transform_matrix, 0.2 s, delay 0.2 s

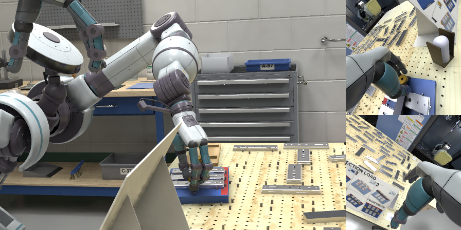R 559 -811 444, 0 0 -100, 100 0 0, 119, tips 21 -14 152, 30 130 154, 6 130 155. L 655 -237 74, -1 1 -100, -68 73 1, 36, tips 21 -30 153, 34 -86 155, 9 -86 154. Camera 944 -1650 521, -22 96 -19, 97 22 -6
right matrix: 0.000 1.000 0.001 0.559 1.000 0.000 0.001 -0.811 0.001 0.001 -1.000 0.444; gripper: 0.119; thumb: 0.021 -0.014 0.152; index: 0.030 0.130 0.154; middle: 0.006 0.130 0.155
left matrix: -0.734 -0.679 -0.005 0.655 -0.679 0.734 0.009 -0.237 -0.002 0.010 -1.000 0.074; gripper: 0.036; thumb: 0.021 -0.030 0.153; index: 0.034 -0.086 0.155; middle: 0.009 -0.086 0.154

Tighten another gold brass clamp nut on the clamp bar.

right matrix: 0.002 1.000 0.000 0.561 1.000 -0.002 0.000 -0.810 0.000 0.000 -1.000 0.444
left matrix: -0.131 -0.991 -0.002 0.658 -0.991 0.131 0.005 -0.238 -0.005 0.003 -1.000 0.074; thumb: 0.021 -0.029 0.153
